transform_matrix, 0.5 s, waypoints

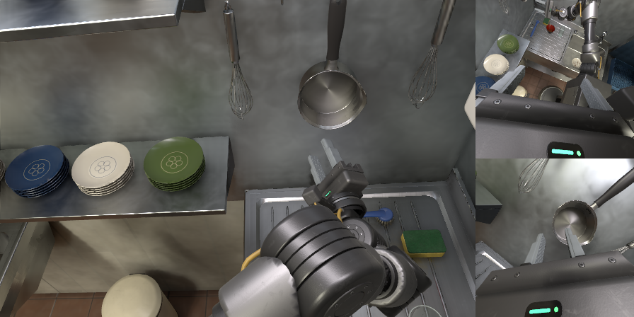R 588 -614 1280, 98 19 0, 10 -50 86, 40. L 312 -23 1660, 7 -68 -73, -98 -18 7, 110. Camera 81 -525 1873, 64 10 -76, 2 -99 -11
right matrix: -0.163 0.101 0.981 0.588 0.845 -0.499 0.192 -0.614 0.509 0.861 -0.004 1.280; gripper: 0.040
left matrix: 0.178 -0.982 0.070 0.312 -0.713 -0.178 -0.678 -0.023 0.678 0.071 -0.732 1.660; gripper: 0.110

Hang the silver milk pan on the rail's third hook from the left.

right matrix: -0.164 0.102 0.981 0.585 0.845 -0.499 0.193 -0.615 0.509 0.861 -0.005 1.280
left matrix: 0.178 -0.982 0.070 0.312 -0.713 -0.177 -0.678 -0.023 0.678 0.071 -0.731 1.660
